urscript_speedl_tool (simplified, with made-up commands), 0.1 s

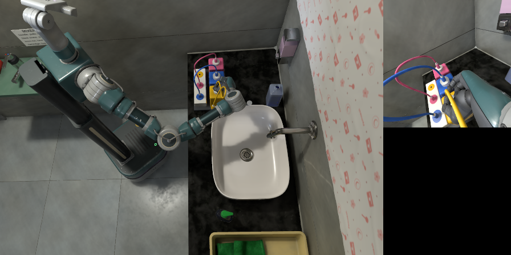R 3 1165 701, -70 61 37, 58 18 79, 0, tips 16 37 106, 19 54 109, 7 45 63, -12 52 111, -21 42 51. Base. Camera 1348, -9 92 38, 100 10 0

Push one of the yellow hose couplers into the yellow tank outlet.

speedl(in_tool([0.000, 0.000, 0.000, 0.00, 0.00, 0.00]), a=5)
rq_move(254)
set_thumb([0.000, 0.000, 0.000])
set_index([0.000, 0.000, 0.000])
set_middle([0.000, 0.000, 0.000])
set_ring([0.000, 0.000, 0.000])
set_little([0.000, 0.000, 0.000])
set_base([0.000, 0.000, 0.00])
